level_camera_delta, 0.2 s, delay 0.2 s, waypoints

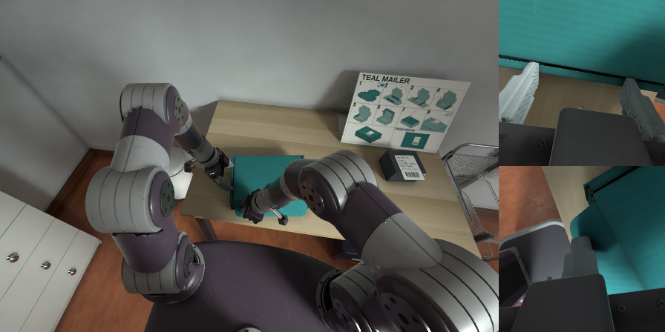R -15 742 296, -40 90 14, 32 0 95, 0. L -77 714 429, 41 91 1, 1 0 -100, 94. Base. Camera 1539, 0 83 55, 100 0 0

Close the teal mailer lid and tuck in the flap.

R500483511501501500500 L500509498499500501501 B500501500
